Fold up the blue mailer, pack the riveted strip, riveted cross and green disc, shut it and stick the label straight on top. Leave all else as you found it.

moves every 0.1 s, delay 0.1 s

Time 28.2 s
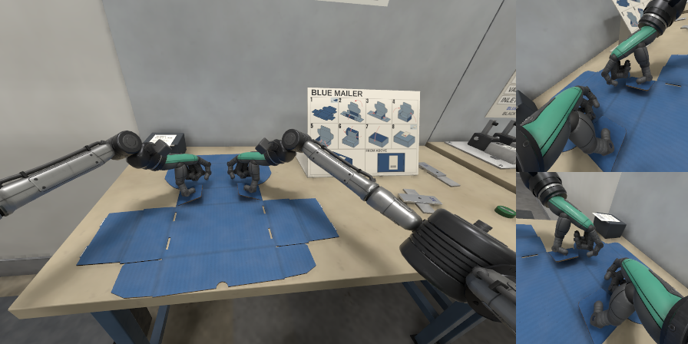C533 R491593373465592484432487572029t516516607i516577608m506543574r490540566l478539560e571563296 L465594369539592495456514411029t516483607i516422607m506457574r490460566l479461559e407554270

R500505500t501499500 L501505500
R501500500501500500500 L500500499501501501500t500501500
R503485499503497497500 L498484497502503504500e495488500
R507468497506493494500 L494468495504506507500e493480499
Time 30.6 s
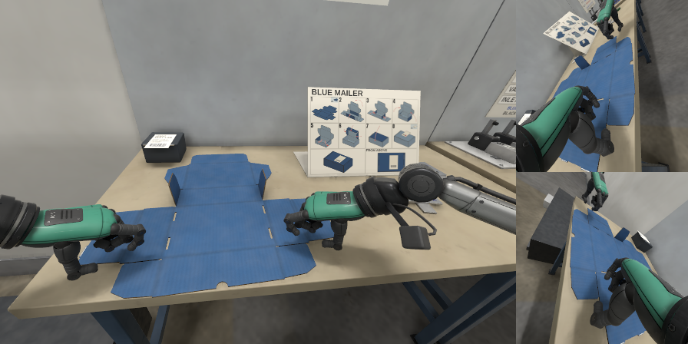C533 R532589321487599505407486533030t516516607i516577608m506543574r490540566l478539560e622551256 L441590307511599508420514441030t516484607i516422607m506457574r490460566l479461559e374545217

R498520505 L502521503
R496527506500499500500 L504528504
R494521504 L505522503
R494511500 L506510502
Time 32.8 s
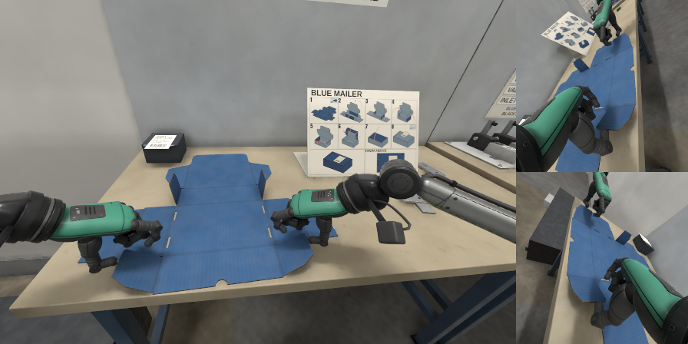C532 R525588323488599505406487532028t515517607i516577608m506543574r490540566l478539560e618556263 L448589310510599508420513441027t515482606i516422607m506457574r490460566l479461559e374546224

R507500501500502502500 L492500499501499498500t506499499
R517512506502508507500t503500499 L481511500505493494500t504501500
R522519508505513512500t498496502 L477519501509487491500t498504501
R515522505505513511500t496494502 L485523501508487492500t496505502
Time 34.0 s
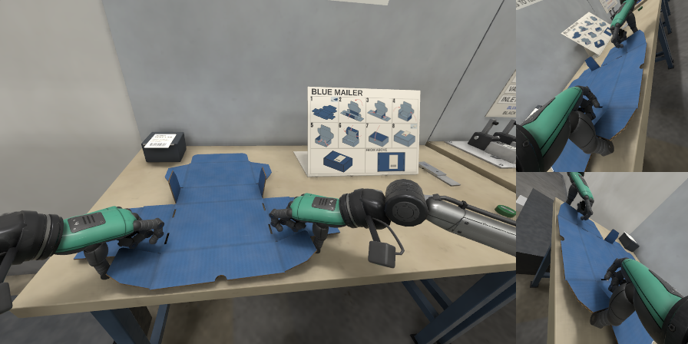C533 R522590323478597511414475544029t516516607i516577608m506543574r490540566l478539560e622553257 L450591311518597516431524431029t516484607i516422607m506457574r490460566l479461559e374547219

R477484498490500494500 L523484505489500502500e507496534
R474488497489504499500 L526488506489495497500
R471492496489508503500 L528492506491492493500
R472500497490511506500 L527500506492489491500
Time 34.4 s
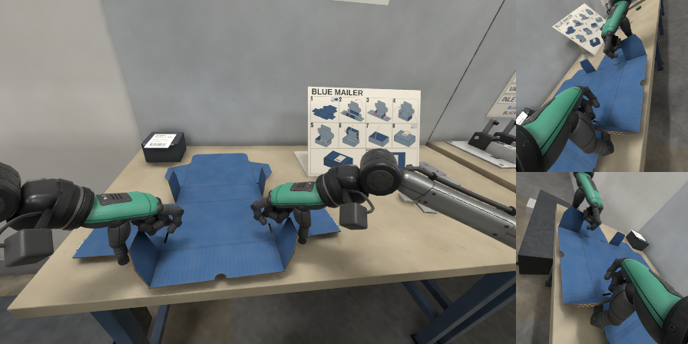C533 R513584322482598497414486548030t515516607i516577608m506543574r490540566l478539560e614557269 L460585313518598502433514427029t516484607i516422607m506457574r490460566l479461559e376546231

R472507497490513507500 L526507507493487490500t501499499
R476515497490513508500t504503499 L524514506493487489500t504498498m500501500
R481518498491512508500t502501499 L519519505494489489500
R487520499493510507500t502501499 L512520504495490491500
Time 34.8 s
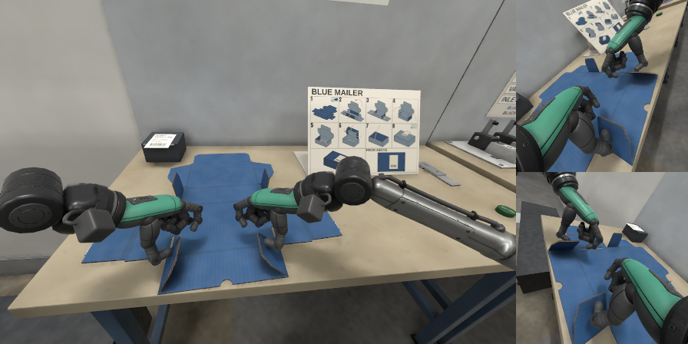C533 R502587321472595487424486564029t516516607i516577608m506543574r490540566l478539560e608562274 L470588315531595496448514416029t516484607i516422607m506457574r490460566l479461559e379548238

R492519500495509506500 L507519502497491493500t501500499
R497515500497506504500 L503515501498494496500
R499511500t500499500 L501512500
R500506500t499499500 Lt500501500
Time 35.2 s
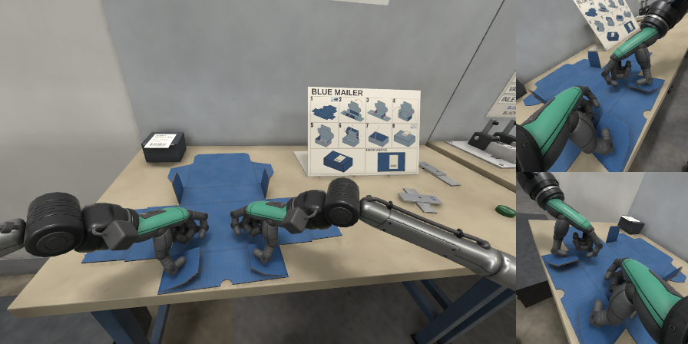C533 R499594321464592484433486573028t517517606i516577608m506543574r490540566l478539560e607566273 L474595316539592495457513411028t517483606i516422607m506457574r490460566l479461559e380552239

R500500500501499499500 L499500500501500501500
R503485501503496497500t498499500 L497483500503503504500t499502500
R507468503506493495500 L493467500504507507500
R515456506508492493500t499499500 L485456500505509508500e497480497
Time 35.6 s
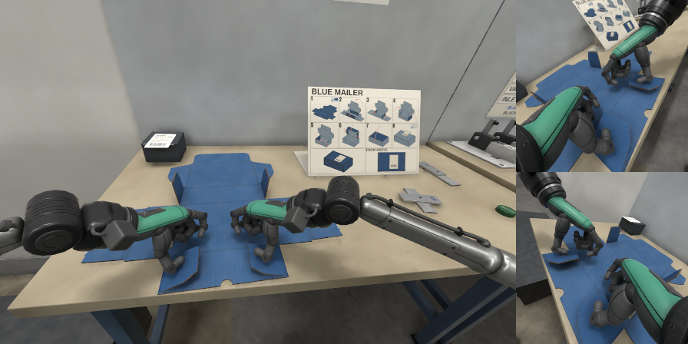C533 R500591321467593485430486570029t516517607i516577608m506543574r490540566l478539560e607566273 L473592316536593496455514412029t517484607i516422607m506457574r490460566l479461559e380552239

R522457508508491493500 L476458500505509509500
R530468514507492494500 L467468503505508508500
R535484521506493495500 L461483507504507507500
R539499527506494495500 L454498512504506506500
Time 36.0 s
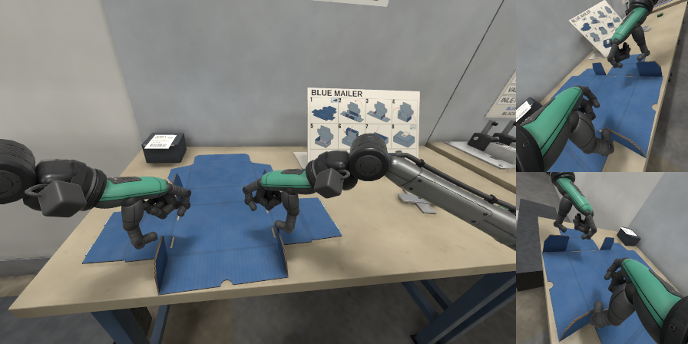C533 R510577326476597492421485560029t516516607i516577608m506543574r490540566l478539560e609559275 L461578317525597500443514419029t516484607i516422607m506457574r490460566l479461559e378545237

R542509531505495496500 L451509515504506505500
R543514532505495496500e509496490 L449514516504505505500
R543514532505495497500 L449514517504505505500
R543514532506495496500 L449514517504505505500
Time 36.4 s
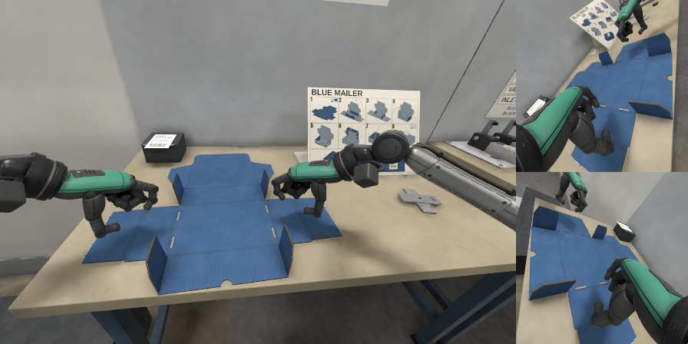C533 R527580338482598498416486552029t516516607i516577608m506543574r490540566l478539560e613557270 L442581323518598504436515424029t516484607i516422607m506457574r490460566l479461559e376546231

R543515532505495496500 L449515516504505505500
R543514532506495496500 L449514516504505506500
R540514530505495497500 L453513515504505505500e501501503
R526509519 L470509509
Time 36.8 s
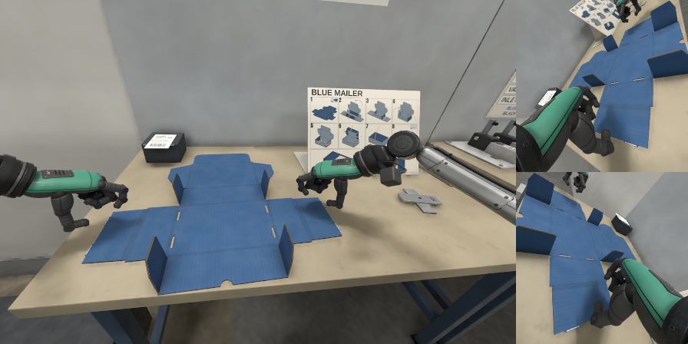C533 R545586351486599505412486545029t516516607i516577608m506543574r490540566l478539560e614557269 L421587331512599508430514430029t516484607i516422607m506457574r490460566l479461559e376548230

R511503508502499499500 L488503504501501502500
R501499500501500499500
R500499499 L500499499
hold
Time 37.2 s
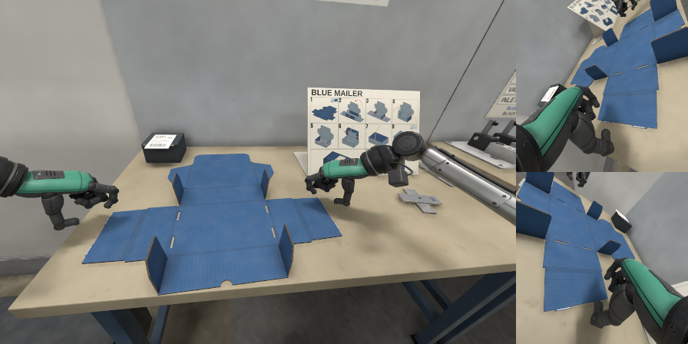C533 R549588354487599506411486543029t516516607i516577608m506543574r490540566l478539560e613558270 L415589333510599509428514432029t516484607i516422607m506457574r490460566l479461559e376548231

hold
R503515500 L504515501
R505529500 L508529503
R503531499 L510530503
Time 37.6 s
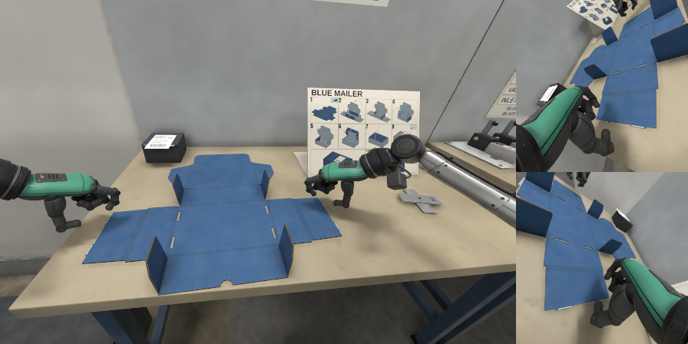C533 R550591354488599506411486543029t516516607i516577608m506543574r490540566l478539560e613559270 L416592333510599509428514431029t516484607i516422607m506457574r490460566l479461559e376548231

R498519499 L508518502
R493507498 L507508501
R491503498 L508502500
R489502498 L510500501
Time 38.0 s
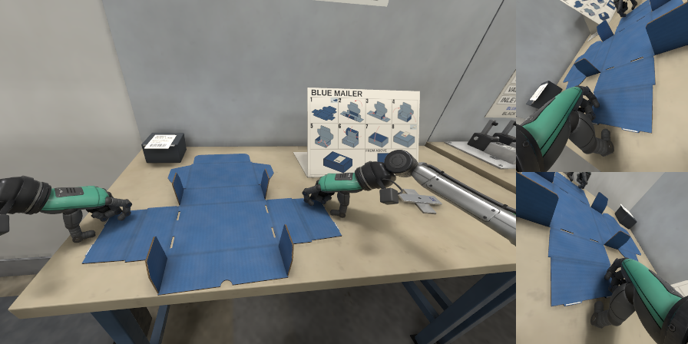C533 R549598354488599506411486543029t515516607i516577608m506543574r490540566l478539560e613561269 L419599334510599510428514431029t516484607i516422607m506457574r490460566l479461559e377551232

R490502499t501500500 L510500502
R492502498 L507500502
R494502499t503501500 Lt501498500
hold
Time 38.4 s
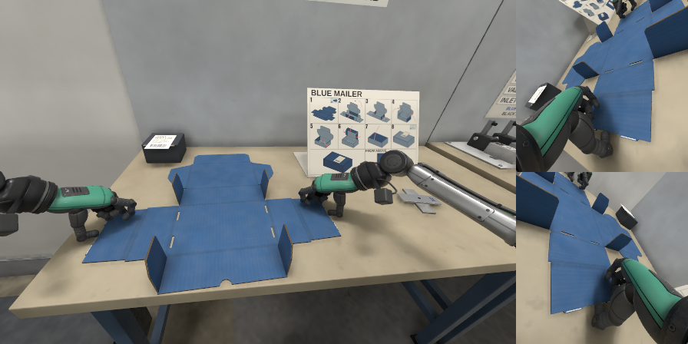C533 R547598354488599507411487544031t513514607i516577608m506543574r490540566l478539560e612561270 L422599334509599509428513431031t514486607i516422607m506457574r490460566l479461559e377551233

Rt505502499 Lt503497499
Rt505503499 Lt504497499
R495501499 L505500501
R492498498t506503499 L507496501t505496498
R490494498t506504499e500496502 L509492501
R490488498 L509487501
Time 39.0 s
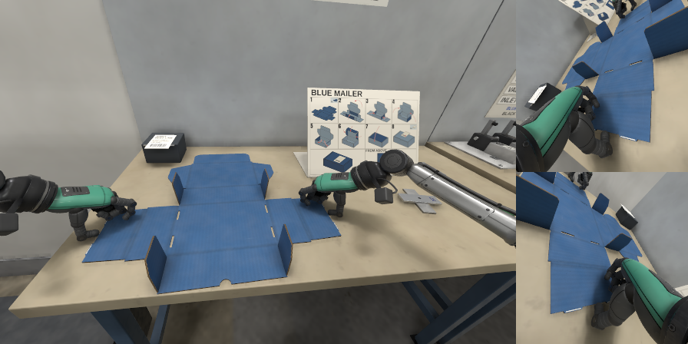C533 R547597354488599506411487543031t514514608i516577608m506543574r490540566l478539560e612561269 L422599334509599509428513431031t513486608i516422607m506457574r490460566l479461559e377551233

R490484498t507506497 L511484501t507495497
R488483497t508507496 L512482501
R486484497500501501500 L514483501t508494496
R484486497500503501500t509508495 L515486502500498499500t509494496e501493504
